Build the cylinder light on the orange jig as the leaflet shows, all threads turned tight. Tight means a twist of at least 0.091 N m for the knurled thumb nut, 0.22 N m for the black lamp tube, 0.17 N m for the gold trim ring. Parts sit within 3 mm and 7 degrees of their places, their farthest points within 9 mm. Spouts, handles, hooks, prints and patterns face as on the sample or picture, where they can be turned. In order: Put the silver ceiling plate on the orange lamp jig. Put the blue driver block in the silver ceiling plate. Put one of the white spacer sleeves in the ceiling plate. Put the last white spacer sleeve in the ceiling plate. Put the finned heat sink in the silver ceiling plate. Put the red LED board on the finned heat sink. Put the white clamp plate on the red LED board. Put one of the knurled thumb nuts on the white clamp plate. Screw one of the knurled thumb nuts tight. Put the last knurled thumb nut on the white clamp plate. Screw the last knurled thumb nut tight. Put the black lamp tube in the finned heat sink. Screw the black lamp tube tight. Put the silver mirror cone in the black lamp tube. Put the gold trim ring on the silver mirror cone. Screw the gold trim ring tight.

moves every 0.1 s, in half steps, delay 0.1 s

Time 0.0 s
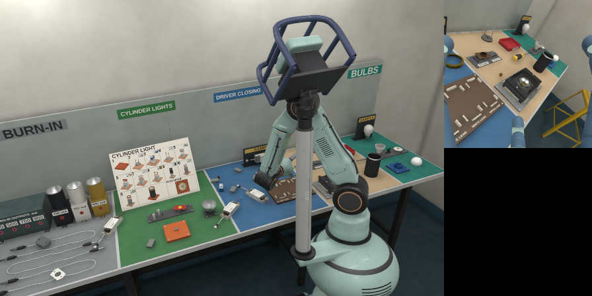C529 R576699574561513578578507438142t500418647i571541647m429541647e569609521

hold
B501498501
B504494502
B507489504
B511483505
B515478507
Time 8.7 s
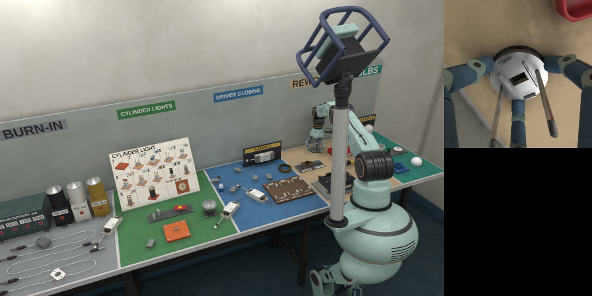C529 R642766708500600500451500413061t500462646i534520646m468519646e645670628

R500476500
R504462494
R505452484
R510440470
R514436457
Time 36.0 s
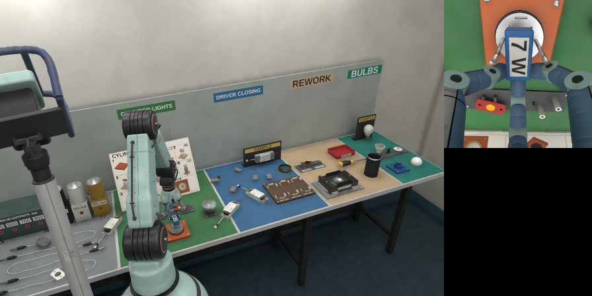C529 R434752545500600498401500514013t500480646i518511646m498501644e429614502

R500520500i483484489
Rt500511495i488487492m506497496
hold
hold
R501502497496506497500
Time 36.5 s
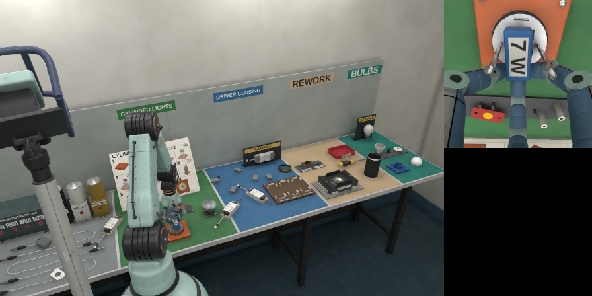C529 R434755545500600498401500515014t500479646i518511646m497502644e429615504

R500506496495512496500
R501510497496508497500
R500510500
R500508500t500513494i486486491m507496495
R500508500
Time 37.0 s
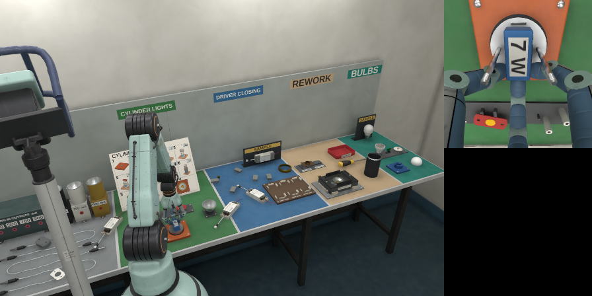C529 R434757545501600495402502520014t500479646i518511646m497502644e429617506

hold
R500502500i485486490m508496495
Rt500514494i485485490
Rm509495495
Rt500515493i484485489
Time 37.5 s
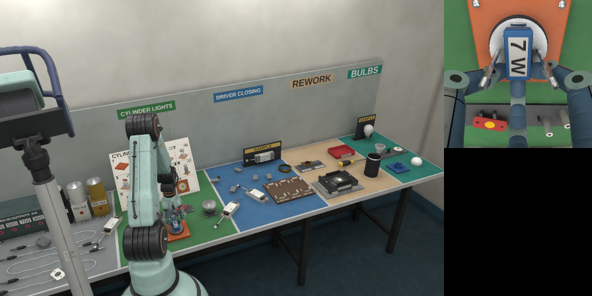C529 R434758545501600495402502520014t500479646i518510646m498501644e429618507

Rm509495494
Ri483485489m510495494
Rt500516492i483484488
Rt500512494i486489492m508496495
R500502500t500504499i495496498m503499499
Rt500499500i501500500m499500500
